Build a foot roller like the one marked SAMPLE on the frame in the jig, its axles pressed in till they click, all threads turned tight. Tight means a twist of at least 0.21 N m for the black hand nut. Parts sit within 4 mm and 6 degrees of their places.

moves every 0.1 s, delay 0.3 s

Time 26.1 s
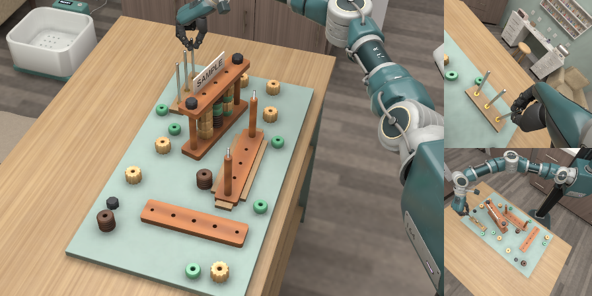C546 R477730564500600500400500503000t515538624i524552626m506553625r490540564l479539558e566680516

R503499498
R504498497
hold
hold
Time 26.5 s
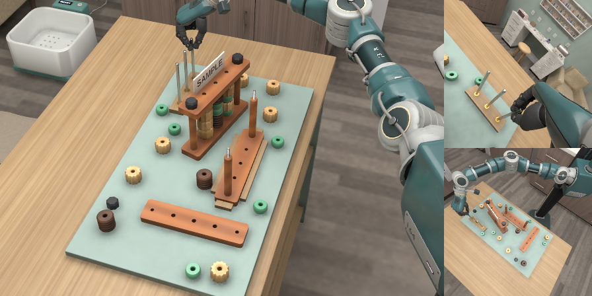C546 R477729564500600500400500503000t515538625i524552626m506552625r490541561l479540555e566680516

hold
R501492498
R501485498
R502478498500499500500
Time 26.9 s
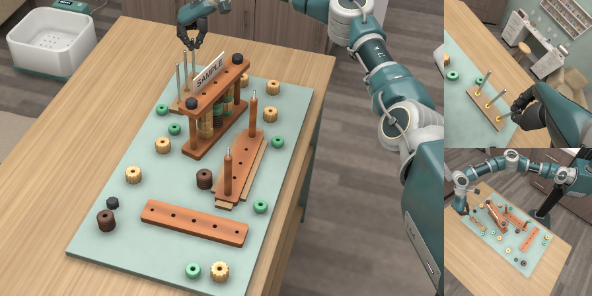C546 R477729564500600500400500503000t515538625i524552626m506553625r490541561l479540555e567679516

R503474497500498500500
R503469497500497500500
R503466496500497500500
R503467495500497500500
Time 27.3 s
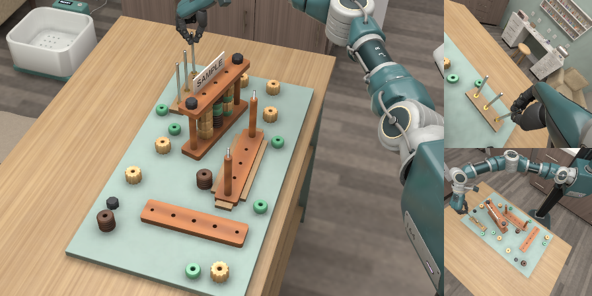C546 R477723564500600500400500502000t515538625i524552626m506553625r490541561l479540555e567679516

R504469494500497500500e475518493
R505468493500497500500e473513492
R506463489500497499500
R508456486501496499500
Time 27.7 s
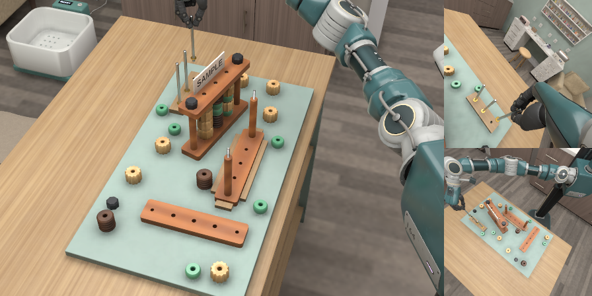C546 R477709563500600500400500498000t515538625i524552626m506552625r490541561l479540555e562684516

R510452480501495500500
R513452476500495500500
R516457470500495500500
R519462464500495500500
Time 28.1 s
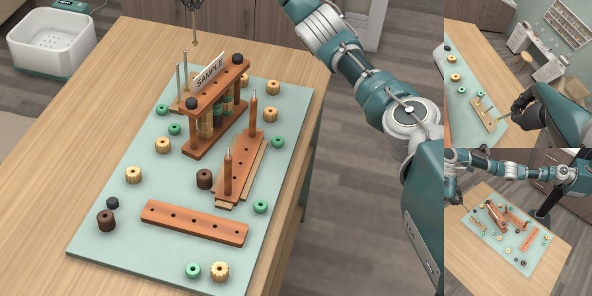C546 R479693560500600500400500493000t515538625i524552626m506552625r490541561l479540555e553685512

R522471459500495500500
R524477456500495500500
R524486454500495500500e561483517
R524493452500495500500e571476512
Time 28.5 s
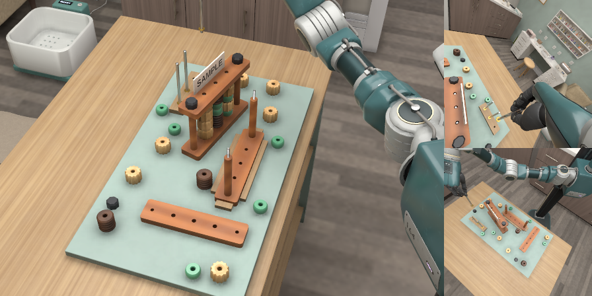C546 R486676547500600501401500486000t515538625i524552626m506552625r490541561l479540555e552683512

R526501452498495500500
R524506450498495500500
R522514452498495500500
R522521454498495500500
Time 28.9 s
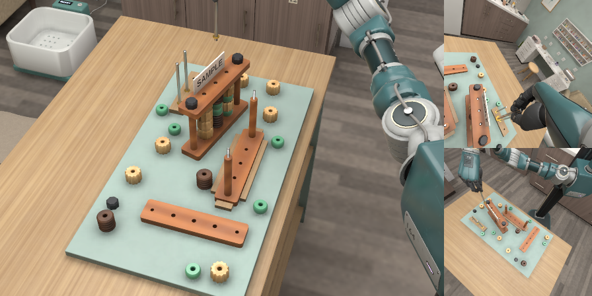C546 R495672529500600503402501480000t515538625i524552626m506552625r490541561l479540555e573678517

R521529458498495500500
R519536462499495500500
R515542468499495500500
R512546474499494500500
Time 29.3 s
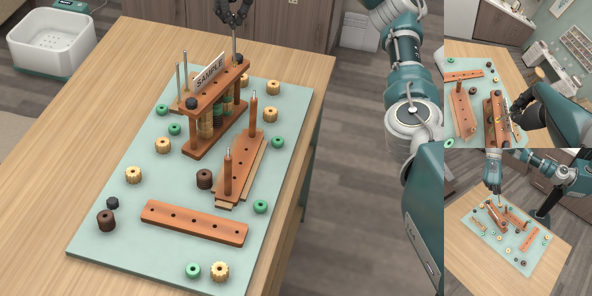C546 R504678510500600502404500473000t515538625i524552626m506552625r490541561l479540555e592675517

R509550480499494500500
R507552486499495500500
R505550490499496500500
R504546493500496500500
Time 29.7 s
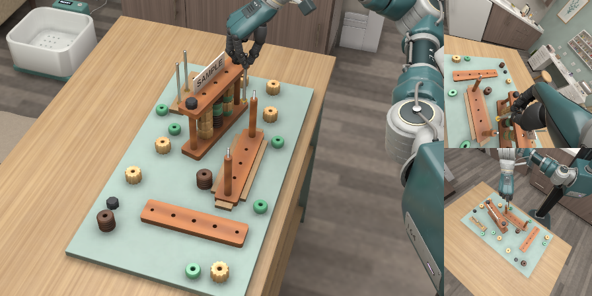C546 R510696498500600502406500465000t515538625i524552626m506552625r490541561l479540555e606676515

R502539496500496500500
R501531498500497500500
R500519498
R501508498
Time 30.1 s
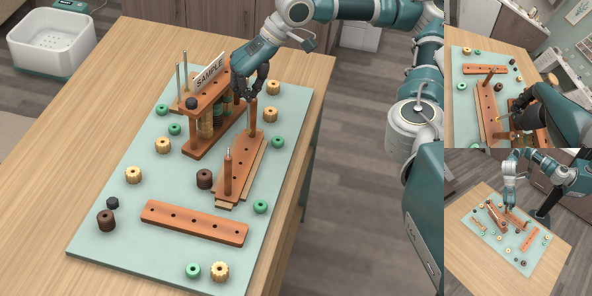C546 R512717495500600501409500459000t515538625i524552626m506552625r490541561l479540555e613678513

hold
hold
hold
hold
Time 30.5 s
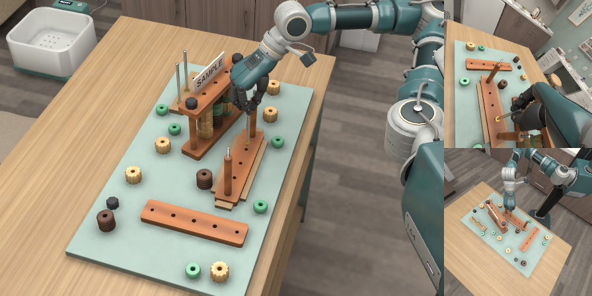C546 R512724494500600501410500457000t515538625i524552626m506552625r490541561l479540555e614678513

hold
R498500499
R498500500
hold
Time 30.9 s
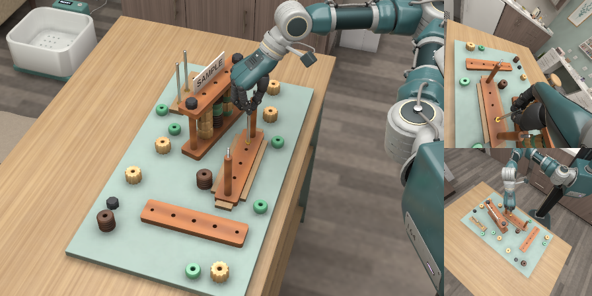C546 R512724494500600501410500457000t515538625i524552626m506552625r490541561l479540555e614678513

hold
hold
R499501498
R499503497
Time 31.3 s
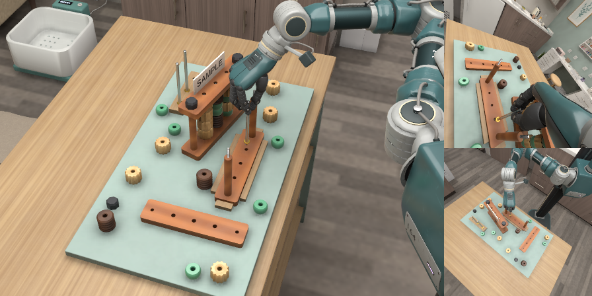C546 R512724495500600501410500457000t515538625i524552626m506552625r490541561l479540555e613678513

R499505497
R500505498e498506501
R500505498e498506501
R500505498e500501500
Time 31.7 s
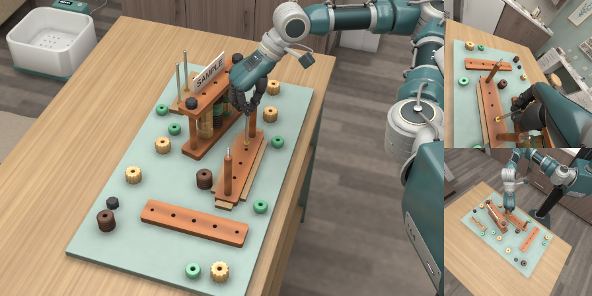C546 R511725494500600501410500457000t515538625i524552626m506552625r490541561l479540555e613678513

R500505498
R500504499
R500504499
R500505499
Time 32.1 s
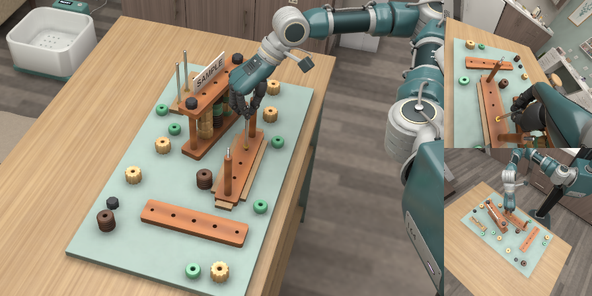C546 R511727494500600501410500457000t515538625i524552626m506552625r490541561l479540555e613679513

R500504499
hold
hold
hold
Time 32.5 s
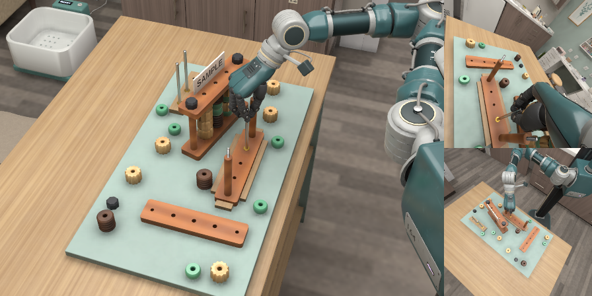C546 R511729494500600501410500457000t515538625i524552626m506552625r490541561l479540555e613679513

Rt500502499i500499500m500500499
R500499499t500495500i501509501m500508500r500500502l500500502
Rt500488500i501514500m500515501r500498503l500500503
R500499499t500487500i500512500m500515501r500498503
Ri499510499r500500502l500500502
R501499498r500500502
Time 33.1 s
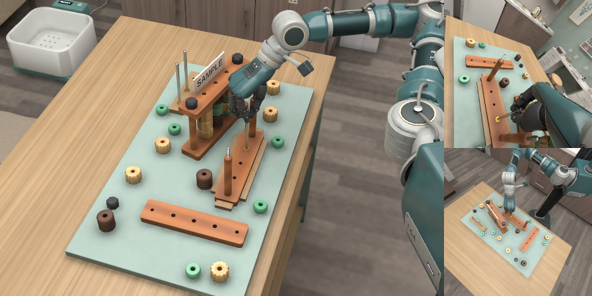C546 R511729494500600501410500457001t515538624i524554626m506554625r490541562l479540556e613679513

R504499493l500499501
R507500487r499500501
R511500485
R514500488r500501500
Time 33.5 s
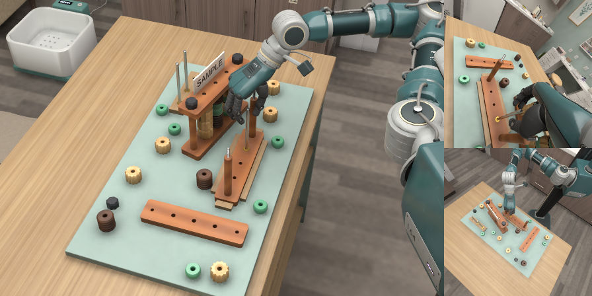C546 R511729494500600501410500457028t515525624i523568625m506569626r491540565l479540559e613679513

R515499495
R512500500499499500500
R507502502
R502505501
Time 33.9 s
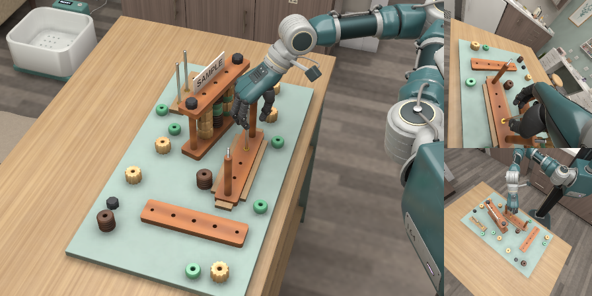C546 R515729489500600501410500457029t515525624i523569625m506569626r490540566l478539559e617678511

R500507499
R500508499
R500507499
R500509499
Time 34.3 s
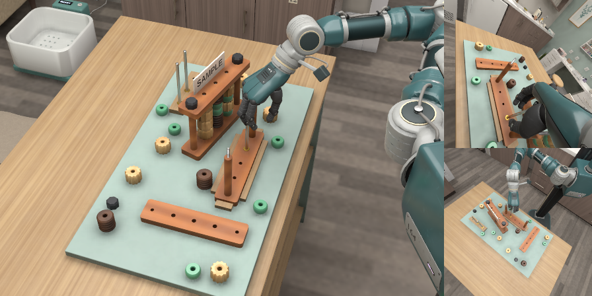C546 R519730490499600500410500457029t515525624i523569625m506569626r490540566l478539559e621679510

R500511499
R501512499r499500501
hold
R501510499r499500502
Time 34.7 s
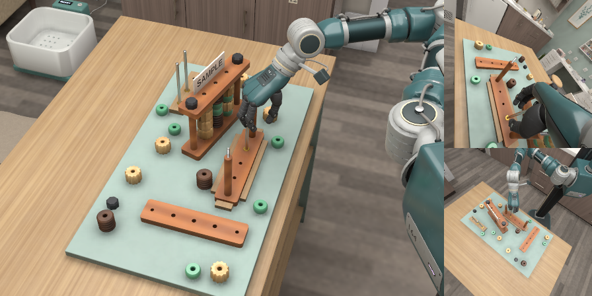C546 R519731490498600501410498457029t515525624i523569625m506569626r490540565l478539559e621679510

R501504498499500496500
R501499498r500500502
R501498498
Re498502501
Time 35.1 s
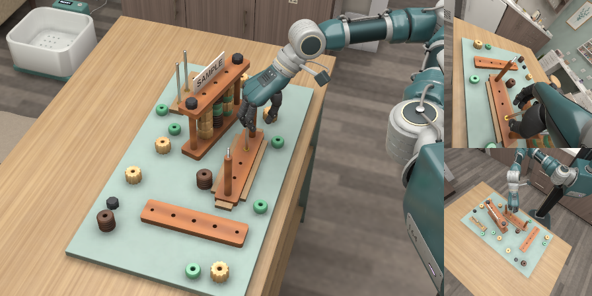C546 R518732490496600501410497457029t515524624i523569625m506569626r490540565l478539559e621679510

hold
hold
R499488499t500503500i500498500m500496499
R498476500500501500500i500499500m500497499r500500499
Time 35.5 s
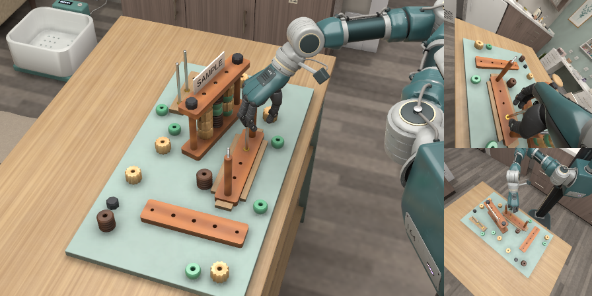C546 R519731490499600500410500457029t515524624i523569625m506569626r490540567l478539559e621679510

R494465504500502500500t501511498i500495499m500494498r500500497l501500498
R489460509500503500500t500501500i500499500m500499500r500500499l501500500
R480461516500503500500t501507498i500496499m500496499r500500499l500500499
R473465523500503500500t499497501i500500501m500501501r500500501l500500501
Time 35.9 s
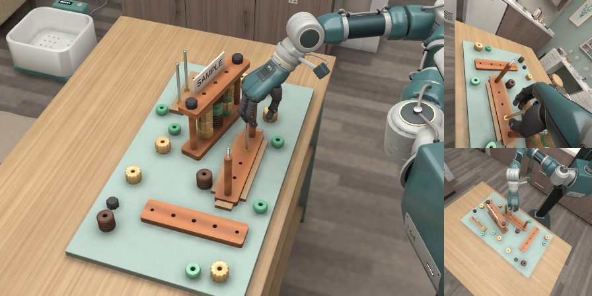C546 R519726490500600500410500457025t515527624i523568625m506567625r490540567l478539559e620679510

R468473528500503499500t500502500i500499500m500499500
R465479531500504499500t499496501i500501501m500502501
R463486533500504500500
R463490534501504501500
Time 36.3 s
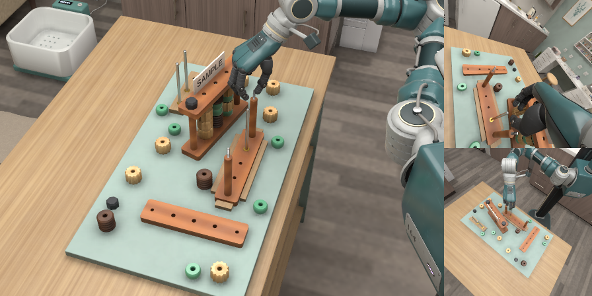C546 R511711497499600500408500461016t516532623i523564625m506563624r490540565l478539558e613677513

R463493534501503500500
R462495534501503500500
R462498535501503500500
R463502535501504501500
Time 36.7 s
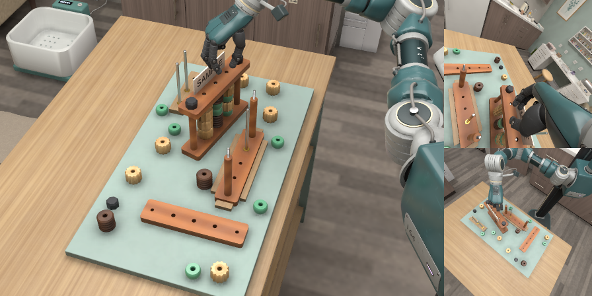C546 R496704511500600500406500466021t515529624i523565626m506565625r490540566l479539559e596677517

R464509534501504501500
R466516531501504501500
R474523525501503500500
R482528518501503500500
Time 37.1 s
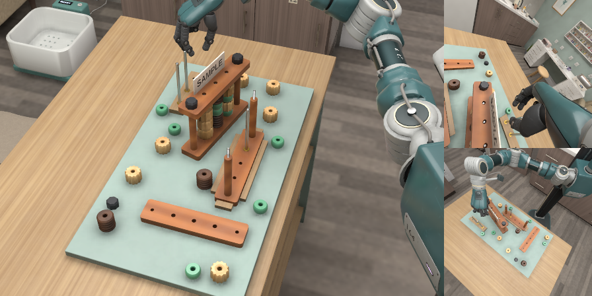C546 R481703526501600500404500471021t515529624i523565626m506565625r490540566l479539559e578680518

R491528510
R497524504501502501500
R501514501
hold
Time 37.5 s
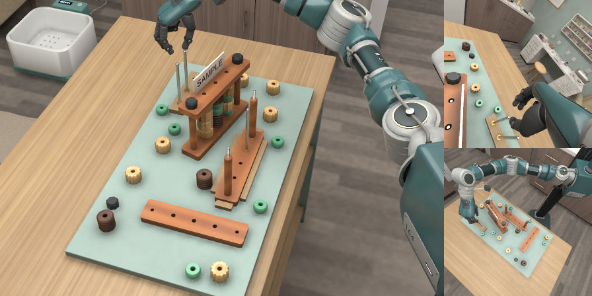C546 R469712537501600500403501475021t515529624i523565626m506565625r490540566l479539559e564684516

hold
hold
R501499499
hold
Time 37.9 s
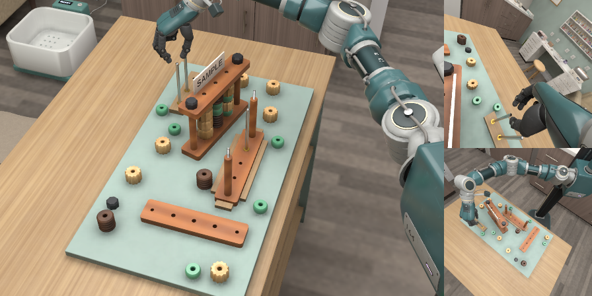C546 R468719538500600500403500477021t515529624i523565626m506565625r490540566l479539559e565684516

hold
R502499499
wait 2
R503508499t500505500i500494499m500495500
R504518499
R503521500i500494500m500495500
R502518500501501500500t500504500i500496500m500495500
R502514499i500496500m500495500
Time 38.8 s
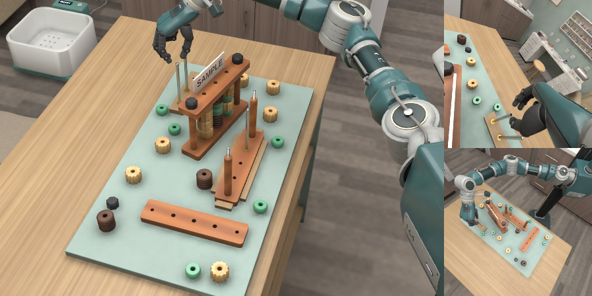C546 R468720538500600500403500477019t515529624i523564626m506564625r490540566l479539559e566684516

R502511498t500503500i500495500m500495500
Rt500504500i500495500m500495500
R501501499t500504500i500495500m500495500
Rt500504500i500496500
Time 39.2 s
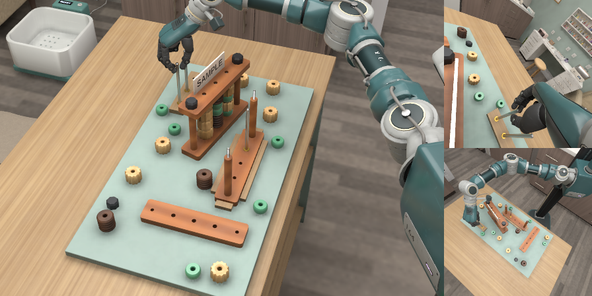C546 R468728538501600501403501477007t515535624i523557625m506557625r490540566l479539559e567683517

Rt500503499i499498499m500499499r500500499
Rm500499498r500500497l500501498
Rt500506498i499496498m500496498
Ri500496499r500500497l501500497
